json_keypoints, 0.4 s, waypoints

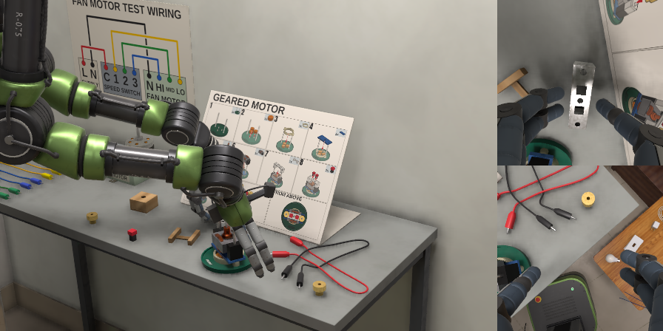R 382 -287 104, 33 -7 -94, -21 -98 0, 94, tips 0 -56 145, 12 55 146, -12 55 146. L 458 33 45, -1 0 -100, 100 6 -1, 37, tips 0 28 146, 12 -27 147, -12 -26 146. Base. Camera -265 -1453 855, 44 81 -39, 87 -50 -4
{"right": {"points": [342.9, -278.6, 217.3, 394.3, -231.2, 104.3, 369.9, -342.9, 104.2], "thumb": [0.0, -56.3, 145.0], "index": [11.5, 55.1, 146.3], "middle": [-11.5, 55.2, 146.3]}, "left": {"points": [458.7, 33.3, 164.7, 486.4, 34.8, 44.5, 429.3, 31.2, 44.9], "thumb": [0.0, 27.7, 145.6], "index": [11.5, -26.7, 146.5], "middle": [-11.5, -26.4, 146.4]}, "base": [0.0, 0.0, 0.000]}

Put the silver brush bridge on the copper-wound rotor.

{"right": {"points": [342.7, -278.6, 217.3, 394.2, -231.0, 104.3, 369.8, -343.1, 104.1], "thumb": [0.0, -56.5, 145.0], "index": [11.5, 55.3, 146.2], "middle": [-11.5, 55.4, 146.2]}, "left": {"points": [458.4, 33.3, 153.9, 486.1, 34.7, 33.7, 429.2, 31.2, 34.1], "thumb": [0.0, 27.3, 145.6], "index": [11.5, -26.9, 146.5], "middle": [-11.5, -26.6, 146.4]}}
